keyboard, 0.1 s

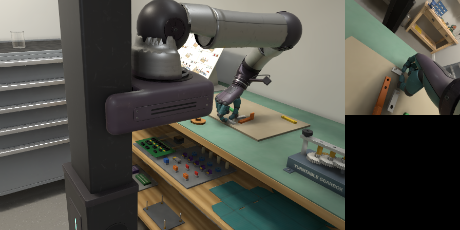R 222 443 1112, 0 100 0, -84 0 -54, 2, tips 18 34 106, 19 58 108, 6 44 66, -9 40 58, -21 40 53. Base. Camera 1301, 1 36 93, 100 -4 0

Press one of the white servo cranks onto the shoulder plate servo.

> r14 x2 middle 0 0 -1 ring -1 1 0 little 0 0 -1
